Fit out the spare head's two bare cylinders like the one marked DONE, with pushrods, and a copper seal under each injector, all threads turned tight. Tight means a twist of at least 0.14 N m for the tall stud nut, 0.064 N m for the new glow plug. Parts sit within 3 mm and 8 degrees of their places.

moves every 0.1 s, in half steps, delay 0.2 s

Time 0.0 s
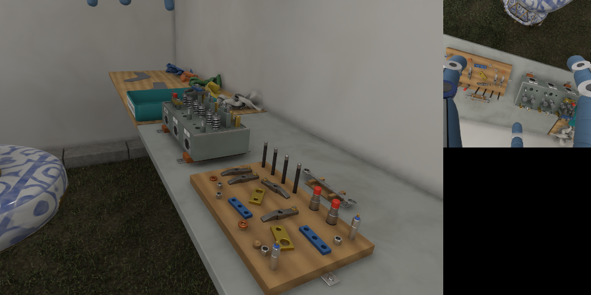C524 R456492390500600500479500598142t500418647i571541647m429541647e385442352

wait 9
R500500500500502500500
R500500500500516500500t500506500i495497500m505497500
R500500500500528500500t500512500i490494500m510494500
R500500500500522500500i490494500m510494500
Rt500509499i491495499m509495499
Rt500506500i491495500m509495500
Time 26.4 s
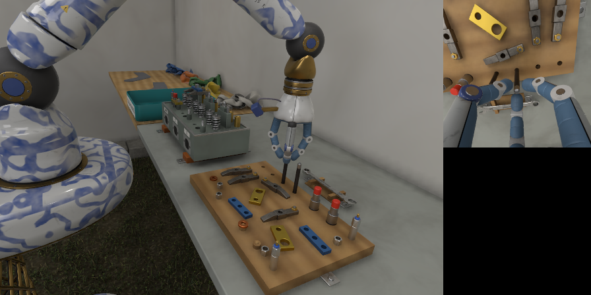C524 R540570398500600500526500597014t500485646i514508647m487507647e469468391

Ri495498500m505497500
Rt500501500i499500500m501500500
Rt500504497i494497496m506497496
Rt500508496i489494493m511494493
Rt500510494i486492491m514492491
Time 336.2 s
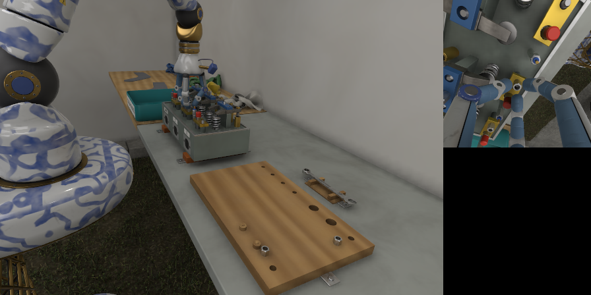C524 R475558460500600500412500453018t500483646i515509646m485508647e445453397

hold
Rt500502500i498499500m503498500
R500502500t500505500i496498500m505497500
R500504500500502500500
R500502500500504500500t500505500i496497500m505497499
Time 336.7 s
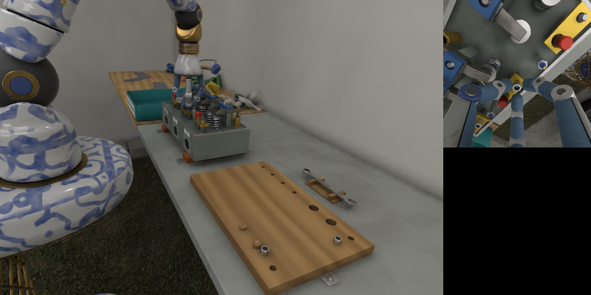C524 R475559460500600501418501443016t500484646i514508647m487508647e445453397

R500500500500510500500t500499500i496497500m501499499
R500500500500528500500t500499500i496497500
R500500500498552501500t500503499i497498498m504497498
R500500500498580501500t500508497i493497496m508495496
R500502500500600500500
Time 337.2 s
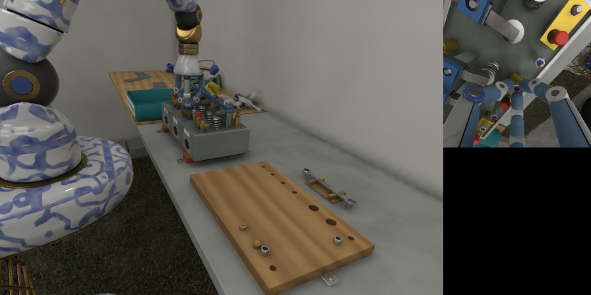C524 R475559460500600501410500455009t500487647i511505648m489506647e445453397

R500502500500610500500e478496514
R502504499500614500500i495498497m506496497
R502504499498616501500i494497496m507496496
R502504499499614503500t500504498i493497496m508495495
R502504499501614502500t500505498i492496496m509494495
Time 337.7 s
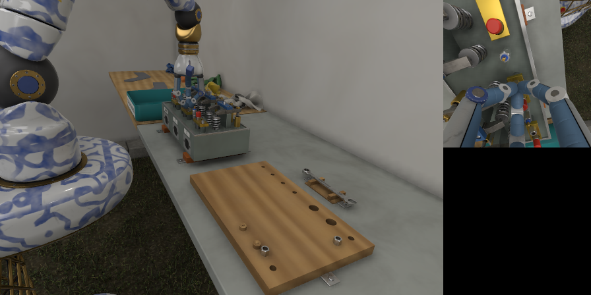C524 R475559460500600501411500546001t500492645i508504645m492505646e440453400

R502504499500614500500t500505497i491495495m510494494
R502504499498614501500t500506497i490495494m511493493
R502504499498614501500t500507496i489494493m512493492
R501502497498614501500
R501502497500614500500
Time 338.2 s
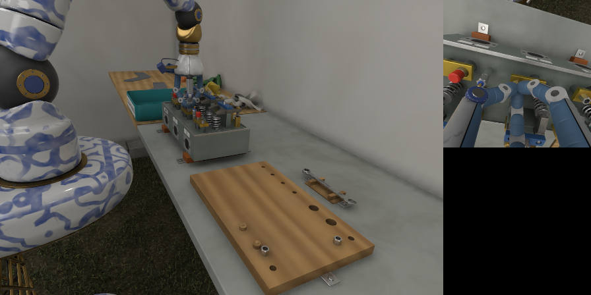C524 R475559461500600501495499600001t500493645i508504645m493505645e437452403

R499502498500614500500
R499502498500614500500e480502517
R500502500499614503500
R500502500501612502500
R500502500500614500500
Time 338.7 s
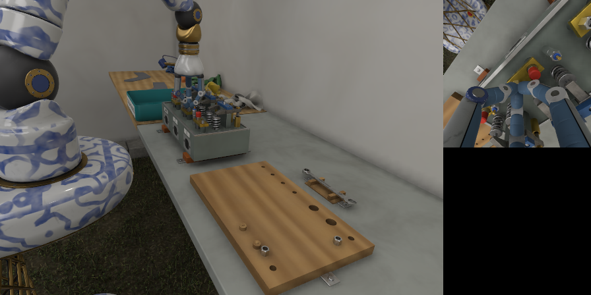C524 R475559460500600501584499555000t500493645i508505645m493504645e432453406

R500502500500614500500
R500502500500614500500
R500502500500614500500
R500502500501614502500
R500502500501614502500
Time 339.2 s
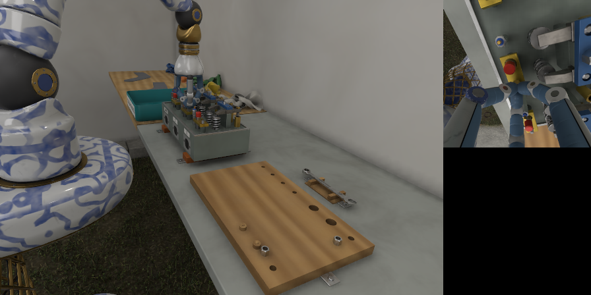C524 R475559460500600501590500456000t500493645i507505645m492504645e428453409

R500502500498614501500
R501502502498606501500e475510522
R501502502500568500500
hold
hold
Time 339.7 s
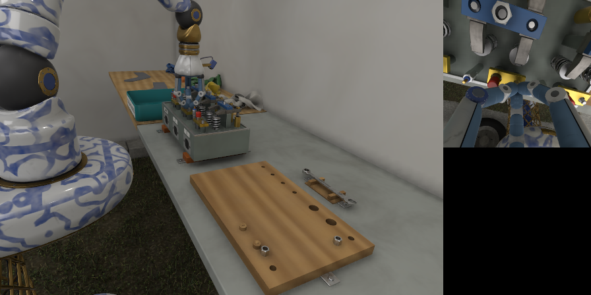C524 R475559460500600501513501401000t500493644i507505645m492504645e423455413

hold
R501500502t500505497i492494494m511495494
R501500502500496500500t500499500i498498498m504499498
R501498502500486500500t500492502i505502501m496503501
R501496502500474500500t500490502i508503501m493505501
R500494500500452500500i508504502
R500492500500428500500i505503501m495503501
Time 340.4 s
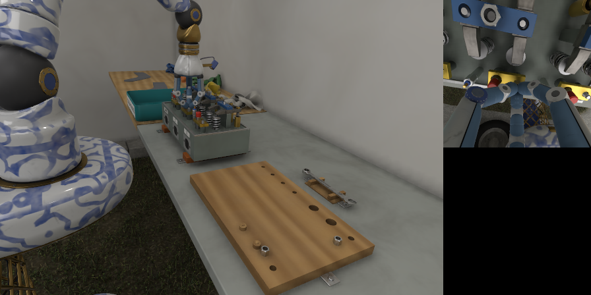C524 R475559460500600501512501401002t500491645i508505645m492504645e422455414

R502494499502404499500i502501501
R500498500502388499500
R499500498500382500500
R500500500500380500500
R500500500502380499500
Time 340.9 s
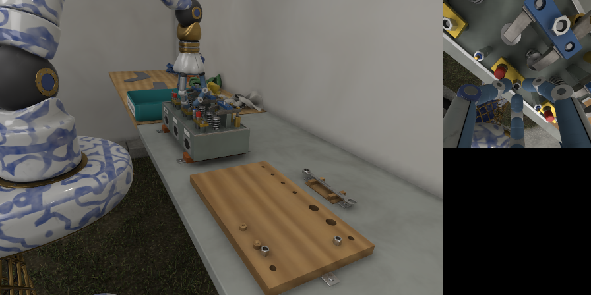C524 R475558461500600501574501433018t500483646i515509647m486508646e426453410

R500498500502380499500
R500498500500380500500
R500500500500380500500
R502500499500380500500
R499500498502378499500
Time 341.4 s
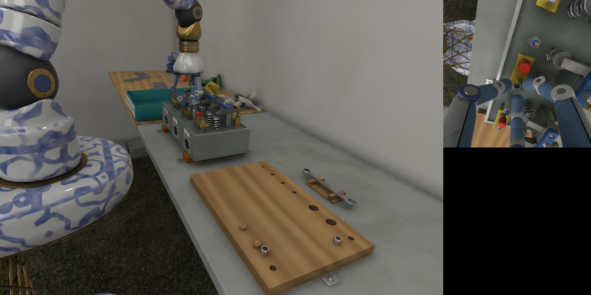C524 R475557461500600501594500535018t500483646i515508647m486508646e431452406

R500500500502380499500
R500500500500380500500e510500493
R500500500499380498500
R500500500502380499500
R500500500502380499500
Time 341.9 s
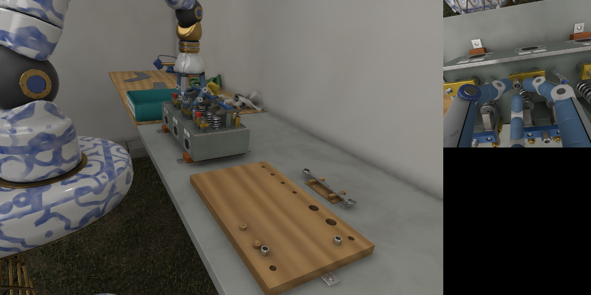C524 R475557460499600501512499599018t500483646i515508647m486508646e435452403

R500500500500380500500
R500500500499380498500
R501500497502380499500
R499500498502380499500
R500500500500380500500
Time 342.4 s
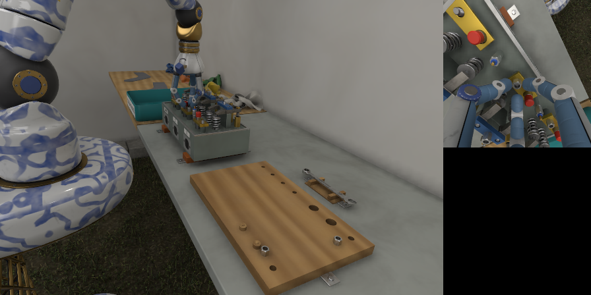C524 R475558461500600501417499556018t500483646i515508647m486508646e439452400

R500504500499380498500
R500508500502388499500
R500506500502428499500
R500502500500472500500
hold
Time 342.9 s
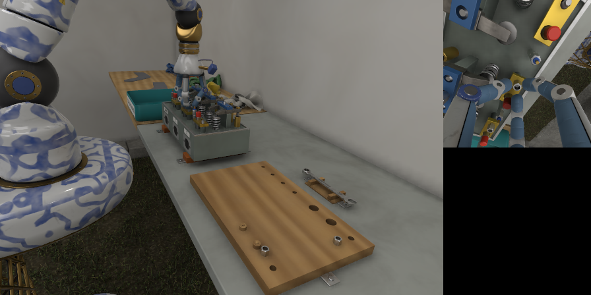C524 R475558460500600501412500453018t500483646i515508647m486508646e444453397

hold
R502502499500502500500t500502500i497499500m502499500
R500504500499504498500t500504500i495498500m504498500
R500504500497504499500t500504500
R500500500500508500500t500504500i495497500m504497500
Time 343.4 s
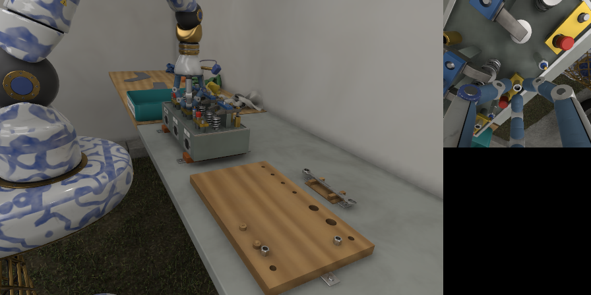C524 R475559460500600501418500443017t500483646i515508647m486508646e445454397

R500500500500528500500t500504500i495497500m504497500
R500500500500552500500t500504500i500499499m500500499e485496510
R500500500500582500500t500504498i493496496m507496496
R500500500500606500500t500513492i480489486m519489487
R500500500500618500500t500511493i482491489m516490490
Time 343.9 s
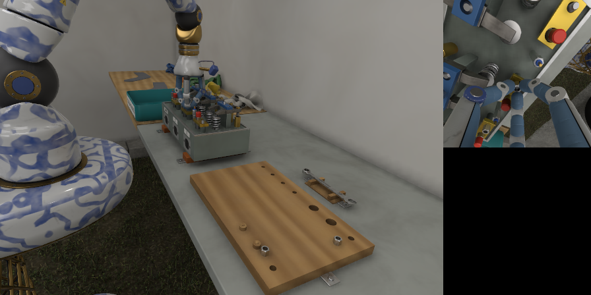C524 R475559460500600500408500461009t500488647i511506648m489507647e444453399

R500502500500620500500t500505497i490495495m508495495
R502502499500620500500t500504498i490494494m509495495
R502502499500620500500i489494494m510495494
R502504499500620500500t500505497i488493492m511494493
R502504499500620500500t500506497i487493492m512494493
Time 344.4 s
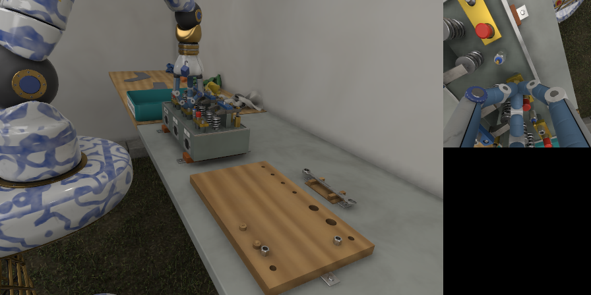C524 R475559460500600501419500559000t500493644i507504645m492504645e439453401

R502502499498620501500t500507496i486492491m513493492
R502502499498618501500t500508496i485492490m514493491
R502502499500618500500t500509495i484491489m515492490
R501502497500620500500m516491489
R501502497500620500500t500510494i482490488m517491489e479502516
